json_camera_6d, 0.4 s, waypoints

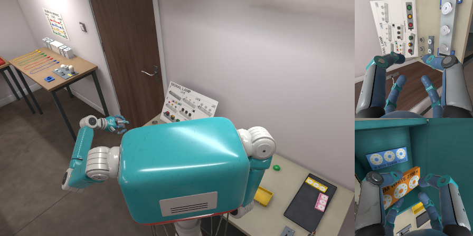R 197 266 1362, 47 43 77, 88 -27 -39, 40, tips 0 -34 123, 19 0 119, 0 20 119, -37 0 123. L -300 38 1406, 66 6 75, 19 95 -25, 44, tips 0 29 123, 29 0 123, 0 -29 123, -29 0 123. Base. Camera 1237, -7 -76 -65
{"right": {"position": [0.197, 0.266, 1.362], "rotation": [-0.037, -0.860, 0.508, 0.882, -0.267, -0.388], "gripper": 0.040, "thumb": [0.000, -0.034, 0.123], "index": [0.019, 0.000, 0.119], "middle": [0.000, 0.020, 0.119], "ring": [-0.037, 0.000, 0.123]}, "left": {"position": [-0.300, 0.038, 1.406], "rotation": [0.724, -0.305, -0.618, 0.190, 0.950, -0.247], "gripper": 0.044, "thumb": [0.000, 0.029, 0.123], "index": [0.029, 0.000, 0.123], "middle": [0.000, -0.029, 0.123], "ring": [-0.029, 0.000, 0.123]}, "base": [0.000, 0.000, 0.000]}

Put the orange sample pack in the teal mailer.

{"right": {"position": [0.189, 0.263, 1.386], "rotation": [-0.039, -0.864, 0.503, 0.887, -0.261, -0.380], "gripper": 0.025, "thumb": [0.000, -0.023, 0.120], "index": [0.019, 0.000, 0.119], "middle": [0.000, 0.020, 0.119], "ring": [-0.020, 0.000, 0.119]}, "left": {"position": [-0.300, 0.038, 1.406], "rotation": [0.724, -0.305, -0.619, 0.189, 0.950, -0.247], "gripper": 0.044, "thumb": [0.000, 0.029, 0.123], "index": [0.029, 0.000, 0.124], "middle": [0.000, -0.029, 0.124], "ring": [-0.029, 0.000, 0.124]}, "base": [0.000, 0.000, 0.000]}
